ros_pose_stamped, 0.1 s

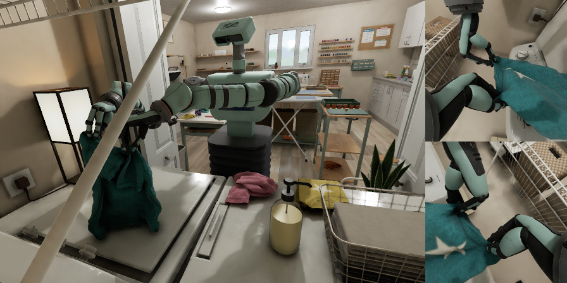R 708 -203 312, 63 2 -77, 70 42 58, 0, tips 13 29 104, 19 40 105, 4 39 106. L 696 -104 277, 63 2 -78, -51 77 -39, 0, tips 13 -33 105, 18 -44 106, 2 -41 106. Base. Camera 1065 296 470, -86 -38 -35, -38 92 -6
right_pose: {position: {x: 0.7082, y: -0.2029, z: 0.3117}, orientation: {x: 0.506, y: 0.795, z: 0.189, w: 0.278}}
right_gripper: {position: 0.0000}
right_thumb: {thumb_x: 0.0133, thumb_y: 0.0288, thumb_z: 0.1042}
right_index: {index_x: 0.0187, index_y: 0.0399, index_z: 0.1048}
right_middle: {middle_x: 0.0039, middle_y: 0.0389, middle_z: 0.1055}
left_pose: {position: {x: 0.6963, y: -0.1040, z: 0.2772}, orientation: {x: -0.323, y: 0.886, z: -0.102, w: 0.316}}
left_gripper: {position: 0.0000}
left_thumb: {thumb_x: 0.0134, thumb_y: -0.0329, thumb_z: 0.1052}
left_index: {index_x: 0.0178, index_y: -0.0440, index_z: 0.1061}
left_middle: {middle_x: 0.0024, middle_y: -0.0412, middle_z: 0.1063}
base: {forward: 0.0000, left: 0.0000, turn_left: 0.000}

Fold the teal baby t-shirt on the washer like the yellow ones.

right_pose: {position: {x: 0.6931, y: -0.2044, z: 0.2940}, orientation: {x: 0.504, y: 0.792, z: 0.195, w: 0.284}}
right_thumb: {thumb_x: 0.0159, thumb_y: 0.0516, thumb_z: 0.0941}
right_index: {index_x: 0.0153, index_y: 0.0234, index_z: 0.0968}
right_middle: {middle_x: 0.0043, middle_y: 0.0304, middle_z: 0.1000}
left_pose: {position: {x: 0.6845, y: -0.1033, z: 0.2577}, orientation: {x: -0.321, y: 0.882, z: -0.106, w: 0.328}}
left_thumb: {thumb_x: 0.0158, thumb_y: -0.0600, thumb_z: 0.0920}
left_index: {index_x: 0.0158, index_y: -0.0245, index_z: 0.0969}
left_middle: {middle_x: 0.0047, middle_y: -0.0303, middle_z: 0.1005}
base: {forward: 0.0000, left: 0.0001, turn_left: 0.000}
